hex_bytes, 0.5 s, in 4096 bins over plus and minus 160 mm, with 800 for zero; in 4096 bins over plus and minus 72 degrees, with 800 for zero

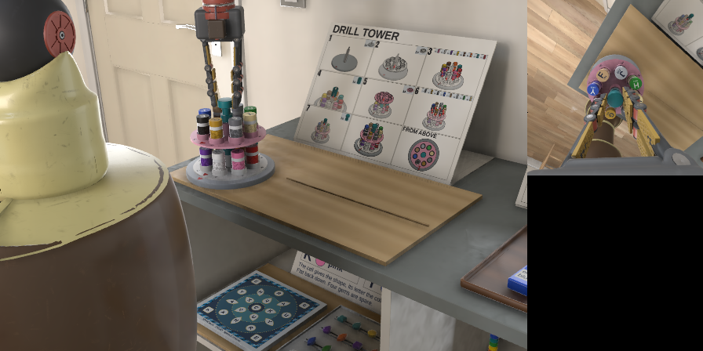R -97 373 1286, 0 100 0, 99 0 -11, 32. Base. Camera 550, -2 40 92, 100 5 0

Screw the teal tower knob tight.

8008008008067FF7FAAC6800800800
